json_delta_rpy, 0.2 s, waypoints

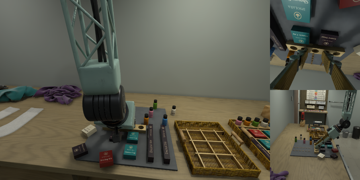R 523 -475 50, 71 1 -70, -1 100 0, 52. Base. Camera 7 -571 442, 92 9 -39, 10 -99 2

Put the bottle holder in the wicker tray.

{"arm": {"position": {"x": 0.6, "y": -6.0, "z": 32.0}, "rotation": {"roll": 0.0, "pitch": 0.2, "yaw": 0.0}, "grip": 0.24}}
